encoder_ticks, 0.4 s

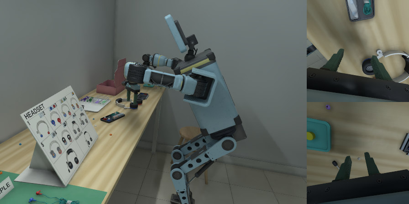R joints 115 66 -78 54 84 -94 -33, 532 -639 95, 1 1 -100, -35 94 0, 34. L joints 130 18 -100 99 -83 82 127, 483 33 88, 0 0 -100, 74 -67 0, 70. Torso joints 344. Base. Camera 125 1550 586, 13 -94 -30, -98 -17 10
3360,2797,1166,2657,3009,983,1668,34,3522,2253,912,3169,1100,2977,3495,70,344,0,0,2048

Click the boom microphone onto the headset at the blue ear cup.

3359,2785,1163,2635,3006,985,1658,34,3519,2248,911,3155,1102,2978,3486,70,344,15,-4,2048
